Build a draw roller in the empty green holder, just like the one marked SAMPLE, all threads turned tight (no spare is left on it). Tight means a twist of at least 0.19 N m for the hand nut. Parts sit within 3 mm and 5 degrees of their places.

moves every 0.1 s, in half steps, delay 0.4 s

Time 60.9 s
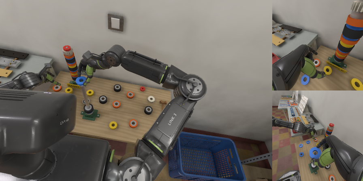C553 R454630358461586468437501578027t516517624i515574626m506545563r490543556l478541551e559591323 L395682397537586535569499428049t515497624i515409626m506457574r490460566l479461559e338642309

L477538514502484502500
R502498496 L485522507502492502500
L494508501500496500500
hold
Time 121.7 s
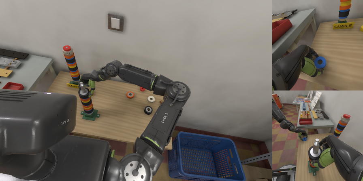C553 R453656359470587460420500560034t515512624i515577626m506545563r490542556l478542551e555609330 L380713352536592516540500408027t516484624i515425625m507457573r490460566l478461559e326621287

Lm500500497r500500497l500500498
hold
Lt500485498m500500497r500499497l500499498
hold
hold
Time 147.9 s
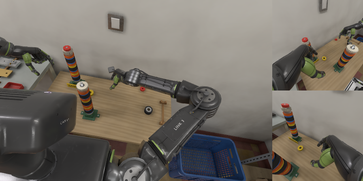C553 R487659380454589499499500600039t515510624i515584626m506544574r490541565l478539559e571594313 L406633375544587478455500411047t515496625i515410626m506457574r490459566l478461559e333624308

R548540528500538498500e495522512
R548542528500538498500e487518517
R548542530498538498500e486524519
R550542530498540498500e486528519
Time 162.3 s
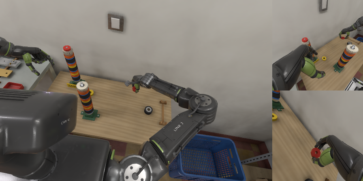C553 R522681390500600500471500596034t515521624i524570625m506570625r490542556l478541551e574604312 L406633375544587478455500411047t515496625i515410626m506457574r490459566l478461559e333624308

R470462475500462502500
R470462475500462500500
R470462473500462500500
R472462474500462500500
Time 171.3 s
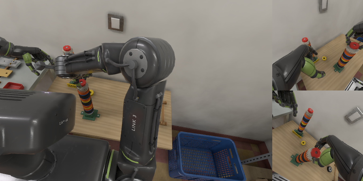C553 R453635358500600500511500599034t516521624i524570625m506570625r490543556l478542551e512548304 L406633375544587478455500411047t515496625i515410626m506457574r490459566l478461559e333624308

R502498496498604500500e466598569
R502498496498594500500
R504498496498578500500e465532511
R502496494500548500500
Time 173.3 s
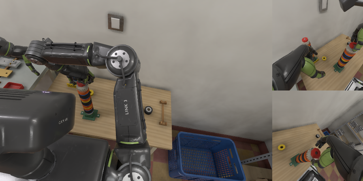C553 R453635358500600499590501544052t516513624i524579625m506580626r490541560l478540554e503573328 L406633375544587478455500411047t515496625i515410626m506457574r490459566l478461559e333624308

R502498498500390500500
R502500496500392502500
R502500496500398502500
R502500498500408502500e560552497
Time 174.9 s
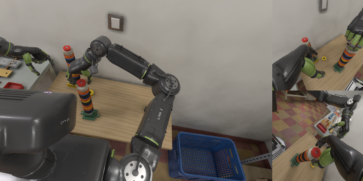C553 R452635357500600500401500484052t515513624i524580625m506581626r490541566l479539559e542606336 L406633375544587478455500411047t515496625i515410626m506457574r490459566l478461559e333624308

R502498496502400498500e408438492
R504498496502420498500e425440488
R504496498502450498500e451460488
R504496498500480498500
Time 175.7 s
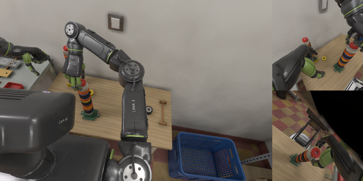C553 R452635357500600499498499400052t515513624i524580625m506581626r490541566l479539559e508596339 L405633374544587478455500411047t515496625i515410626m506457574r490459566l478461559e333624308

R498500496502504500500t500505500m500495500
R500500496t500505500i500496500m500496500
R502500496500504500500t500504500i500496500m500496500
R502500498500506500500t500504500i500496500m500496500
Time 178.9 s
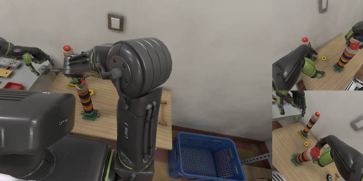C553 R453636358500600499492501600032t515521624i524570626m507567625r490543556l478542551e507543295 L405633374544587478455500411047t515496625i515410626m506457574r490459566l478461559e333624308

R502496494496612500500e471584588
R502496494498606500500e479590583
R502496496498592500500e486584567
R504496496498570500500e492566549
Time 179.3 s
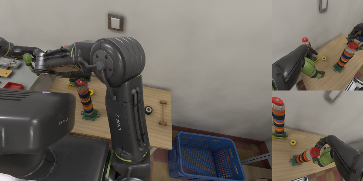C553 R453636358499600501568500573032t515521624i524570626m507567625r490543556l478542551e498552307 L406633375544587478455500411047t515496625i515410626m506457574r490459566l478461559e333624308

R504496496498536500500
hold
hold
hold
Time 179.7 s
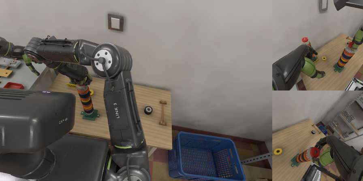C553 R452636358500600501600500506032t515521624i524570626m507567625r490543556l478542551e494569324 L406633375544587478455500411047t515496625i515410626m506457574r490459566l478461559e333624308

Rt501512498m499496499
hold
hold
R502494496
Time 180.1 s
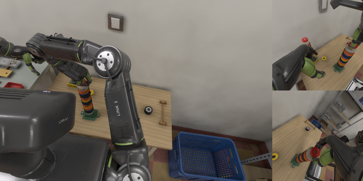C553 R453636357500600500599500490032t515521624i524570626m507567625r490543556l478542551e493573327 L406633375544587478455500411047t515496625i515410626m506457574r490459566l478461559e333624308

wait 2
R502494498500496500500t501511498m500497499e502508504
R504494498500490500500t501505499i500497499m500499499e505510506
R504494498500480500500t500499500i500501500m500501500e511510509
R502494496500466500500t499497500i500502500m500503500e519510512
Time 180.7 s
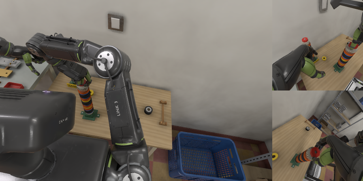C553 R453636357500600500599500490032t515522624i524570626m506567625r490543556l478542551e493573327 L406633375544587478455500411047t515496625i515410626m506457574r490459566l478461559e333624308

R502496498500444500500t499495500i500504500m500505500
R502498498502424500500t499490500i500510500m500512500r500498502l500499501
R502498498502408502500t500493500i500508500m500511500r500498506l501498505
R502498498500398502500t500497500r500500505l500499504
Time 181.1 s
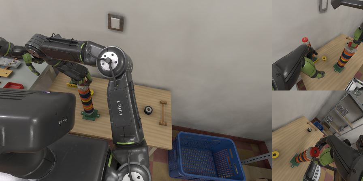C553 R453635357500600499600500501034t516520625i524572626m506568625r490543556l478542551e495575328 L406633375544587478455500411047t515496625i515410626m506457574r490459566l478461559e333624308

R502498498500396500500i500501500m501502500r500499503l501498504
R502498498500396500500r500500502l501498503
R502498498500394500500r500500502l501499503
R502498498500394500500r500501503l500500502e596524500
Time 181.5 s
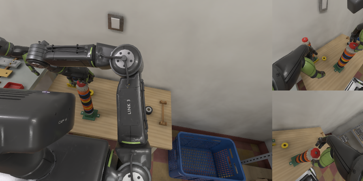C553 R453635358500600500582501558053t515512625i524580626m506580625r490541560l479540554e504573329 L405633375545587478455500411047t515496625i515410626m506457574r490459566l478461559e333624308

R500500498500394500500r500500502
R500500496500396500500r500500502l500500501
R502498498500402502500r500499501e576554500
R502498498500410502500r500499501
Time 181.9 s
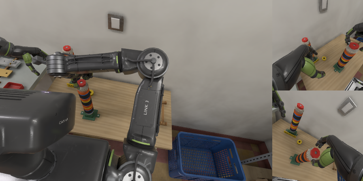C553 R453635358500600499516501599053t515513625i524581626m507580625r490541563l479539558e523574330 L406633375544587478455500411047t515496625i515410626m506457574r490459566l478461559e333624308

R502498498500420502500
R500500498500428502500
R500500498500430502500
R500500498500430500500
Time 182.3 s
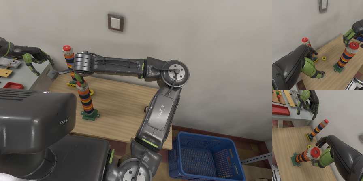C553 R453635358501600500444501583053t515513625i524581626m507580625r490541565l479539559e542583329 L406633375544587478455500411047t515496625i515410626m506457574r490459566l478461559e333624308

R502500498500426500500
R500500498500420500500e472540522
R500498498500412500500
R500498496500406500500
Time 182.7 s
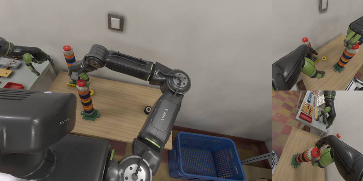C553 R452635358500600500409500541053t515513625i524581626m507580625r490540566l479539559e549595331 L406633375544587478455500411047t515496625i515410626m506457574r490459566l478461559e333624308

R502500496500400500500e423518528
R502500496502396500500
R502498496502392500500
R502498496502392500500e393480513
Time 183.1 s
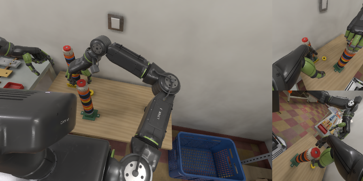C553 R452635358500600499402500480053t515513625i524581626m507580625r490540566l479539559e543604335 L406633375544587478455500411047t515496625i515410626m506457574r490459566l478461559e333624308

R500498496502394498500e400448498
R502498496502398498500e405426486
R502498496502414498500e418416475
R504496498502438498500e434420468
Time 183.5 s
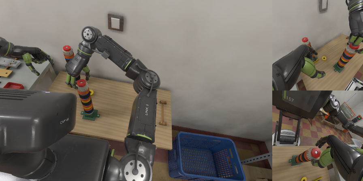C553 R452635357499600499445499417053t515513625i524581626m507580625r490540566l479539559e525607341 L405633375544587478455500411047t515496625i515410626m506457574r490459566l478461559e333624308

R506496499502468500500e459450481
R504498498500488500500
R504500498500498500500
hold
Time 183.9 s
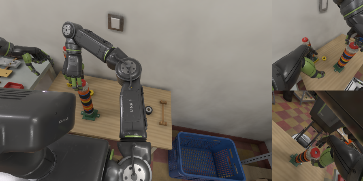C553 R452635357500600499510499400053t515513625i524581626m507580625r490540566l479539559e506594339 L405633375544587478455500411047t515496625i515410626m506457574r490459566l478461559e333624308

hold
hold
hold
hold
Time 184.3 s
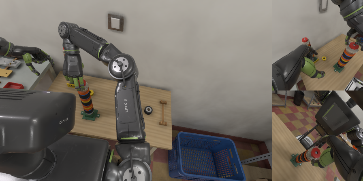C553 R452635357500600499519499402053t515513625i524581626m507580625r490540566l479539559e502587336 L406633375544587478455500411047t515496625i515410626m506457574r490459566l478461559e333624308

R500500496
hold
hold
hold
R502498496500502500500t500505500i500495500m500495500
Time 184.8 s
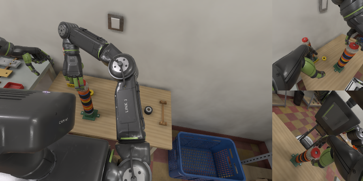C553 R452635357500600499519499402053t515513625i524581626m507580625r490540566l479539559e502587336 L405633375544587478455500411047t515496625i515410626m506457574r490459566l478461559e333624308

R502500496500504500500
R504500498500504500500t500505500i500495500m500495500e502512504
R504498498500504500500t500505500i500494500m500495500e501514506
R502498498500504500500t500504500i500494500m500495500e500512504
R502498496502506500500t500504500i500494500m500495500e501510506
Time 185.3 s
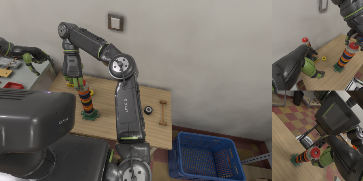C553 R452636357500600499518499402048t515515625i524578626m507578625r490540566l479539559e502587336 L406633375544587478455500411047t515496625i515410626m506457574r490459566l478461559e333624308

R502498496502508500500t500499500m500495500e503512506
R502498498500510500500i500499499m500495500e504512504
R502498498500516500500t501506499i500497499m500499499e510514505
R502498498500526500500t502513498i499496499m499499499r500501498l500501498
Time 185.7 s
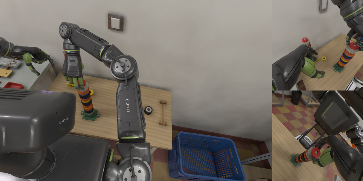C553 R452636357500600499515499401037t515519625i524572626m507572625r490540566l479539559e503589337 L406633375544587478455500411047t515496625i515410626m506457574r490459566l478461559e333624308

R502500498500544500500t502517497i499493499m499497498r500500497l501500497
R502498498500564500500t502510498i499494499m500497499l501500497e558516507
R502498496500584502500i499492498m500496499r500500497l501501497
R502498498500598502500t503510498r500500497l500500498
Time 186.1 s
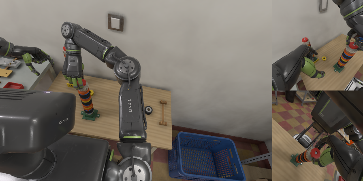C553 R452636357500600500505500400035t514519625i524570625m507570625r490540566l479539559e505592338 L406633375544587478455500411047t515496625i515410626m506457574r490459566l478461559e333624308

R502496498500604502500t503512498i499492498m500496499r500500497l500500498
R502496498500608502500t503513498r500500497l500500498e597472472
R502496498500606500500l500501498
R502496496500602500500t504513498r500501497l500501498e568442453
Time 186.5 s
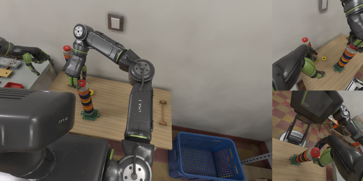C553 R452636357500600500454500411033t513521624i524569625m506569625r490540562l479540555e518594339 L406633375544587478455500411047t515496625i515410626m506457574r490459566l478461559e333624308

R502496496502596502500
R502496498502590502500e523414444
R502496498502582502500r499501499l500501499
R502496498502576500500e465394435
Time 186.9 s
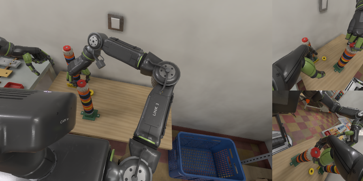C553 R452636357501600499405501470032t513521624i524569625m506569625r491540559l479540553e538589333 L406633375544587478455500411047t515496625i515410626m506457574r490459566l478461559e333624308

R500496496500572500500
R502496496500572500500i498491498r500502499
R502496498500572500500e402412420
R504496498502574500500e402434428
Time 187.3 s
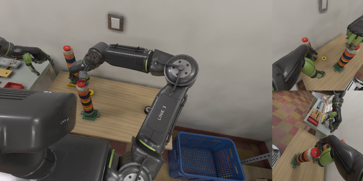C553 R452636358500600499406500534032t514522624i524570625m506569625r490541557l478541551e543572322 L406633375544587478455500411047t515496625i515410626m506457574r490459566l478461559e333624308

R504496498502580500500e397452433
R504496500500586500500e406470450
R502496500500594500500t504511498i499492498m500497499e425494482
R502496500500602500500t504512497i499491498e445512515
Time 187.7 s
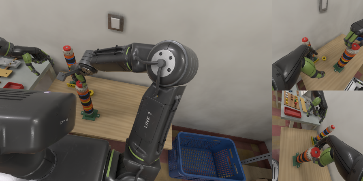C553 R452636357500600499436501577032t514522624i524570625m506569625r490543556l478541551e527550306 L405633374544587478455500411047t515496625i515410626m506457574r490459566l478461559e333624308

R502496498500606500500e454528544
R502496498500608498500e459542563
R502496496498608498500t503512498e462556575
R502496496498608500500e465570581
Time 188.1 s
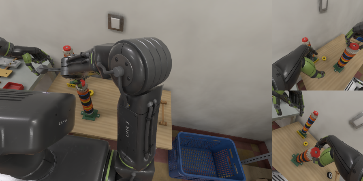C553 R453636357500600499497501600033t514521624i524570625m506569625r490543556l478541551e508544296 L405633374544587478455500411047t515496625i515410626m506457574r490459566l478461559e333624308

R502496496498608500500e471580584
R502496496498606500500e475590582
R502496494498596500500e482590573
R502496494498582500500e488578553
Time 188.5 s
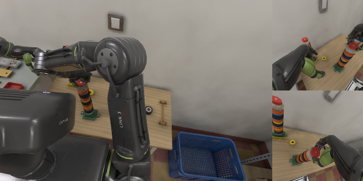C553 R453636358500600500569500572033t515521624i524570625m506569625r490543556l478541551e500552308 L406633375544587478455500411047t515496625i515410626m506457574r490459566l478461559e333624308

R504496496498554500500
R504496496500524500500
hold
hold
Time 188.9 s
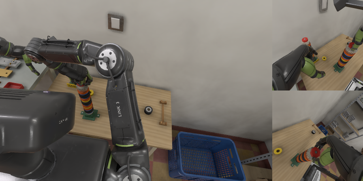C553 R452636357500600500600500506033t515521624i524570625m506569625r490543556l478541551e495569325 L406633375544587478455500411047t515496625i515410626m506457574r490459566l478461559e333624308

hold
hold
hold
R502494498
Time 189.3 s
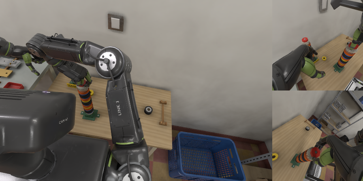C553 R453636357500600500599500489033t515521624i524570625m506569625r490543556l478541551e494575328 L406633374544587478455500411047t515496625i515410626m506457574r490459566l478461559e333624308

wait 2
R504494498500496500500t502509499i499493499m500498500
R504494498500490500500t501503500i500498500m500499500
R502494498500478500500t500499500i500501500m500501500e508504505
R502496498500466500500t499497500i500503500m500504500e515508509
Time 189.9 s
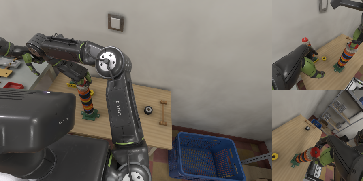C553 R453636357500600500599500489033t515521624i524570625m506569625r490543556l478541551e494575328 L406633375544587478455500411047t515496625i515410626m506457574r490459566l478461559e333624308

R504498498500446500500t499495500i500506500m500507500
R502498498500424500500t499491499i500510499m500512500r500499502l501498503
R502498498500410500500t500494499i499507499m500508500r500498506l500498505
R502498498500402500500t500498500i499504500r500498504l500499504
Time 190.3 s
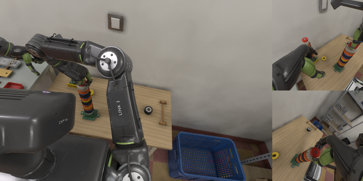C553 R453635357500600500600500498035t515520625i524571626m506569625r490543556l478541551e495575328 L405633375544587478455500411047t515496625i515410626m506457574r490459566l478461559e333624308

R502498498500398502500t501501500r500498506l500500502
R502498498500396502500r500499505l501500502
R502498498502396500500i500499500e591526512
R502498498502398500500l500500502
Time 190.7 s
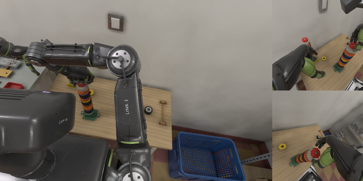C553 R453635358500600499588500548052t514512624i524580625m506580625r490542558l479540554e504573329 L406633375544587478455500411047t515496625i515410626m506457574r490459566l478461559e333624308

R502498498500398500500r500500501l500500502
R500498496500398500500
R500500496500404500500
R502500498500410502500l500500501e562552497
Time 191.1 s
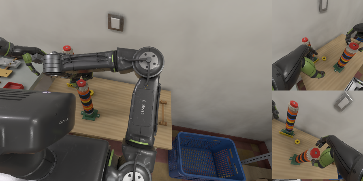C553 R453635358500600500528500596052t515513624i524581626m506580625r490540565l479539557e522575330 L406633375544587478455500411047t515496625i515410626m506457574r490459566l478461559e333624308

R502498498500420502500
R502498498500428502500
R500500498498430500500
R500500498498430500500
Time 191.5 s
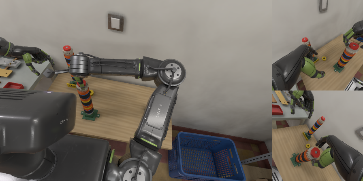C553 R453635358501600500455500589052t515513624i524580625m506580625r490540566l478539559e541585331 L406633375544587478455500411047t515496625i515410626m506457574r490459566l478461559e333624308

R500500498500428500500
R500498498500424500500
R500498496500418500500
R502500496502412500500e448532526
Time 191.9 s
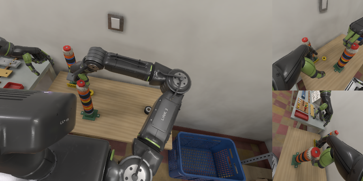C553 R453635358500600500414500551052t515513624i524580625m506580625r490540566l478539559e548595331 L406633375544587478455500411047t515496625i515410626m506457574r490459566l478461559e333624308

R502500498502404500500e438518523
R500498496500402500500
R500498496500412500500e420500519
R502498496500430500500
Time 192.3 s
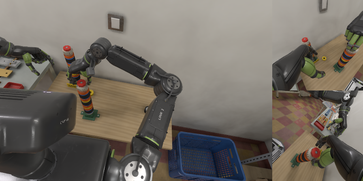C553 R452636358500600499400500496052t515513624i524580625m506580625r490540566l478539559e544605335 L406633375544587478455500411047t515496625i515410626m506457574r490459566l478461559e333624308

R502498496502460500500
hold
R504498498
hold
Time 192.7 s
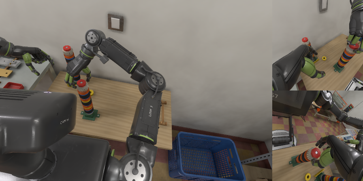C553 R452636357500600499425499433052t515513624i524580625m506580625r490540566l478539559e529608340 L405633375544587478455500411047t515496625i515410626m506457574r490459566l478461559e333624308

hold
hold
R500500498
R500500498
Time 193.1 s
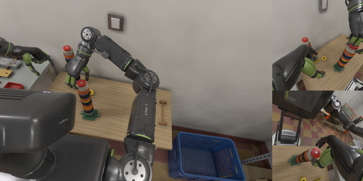C553 R452636357500600500438500421052t515513624i524580625m506580625r490540566l478539559e525608341 L406633375544587478455500411047t515496625i515410626m506457574r490459566l478461559e333624308

hold
hold
R502498496500502500500t500505500i500495500m500495500
R500500496500504500500
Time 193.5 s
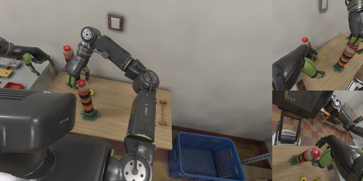C553 R452636357500600500438500421052t515513624i524580625m506580625r490540566l478539559e525608341 L406633375544587478455500411047t515496625i515410626m506457574r490459566l478461559e333624308

R500500498500504500500i500495500m500495500
R502498498500504500500t500504500i500495500m500495500
R502498498500504500500i500495500m500495500
R502498498500506500500t500504500i500495500m500495500
R502498496500508500500t500499500i500497500m500495500
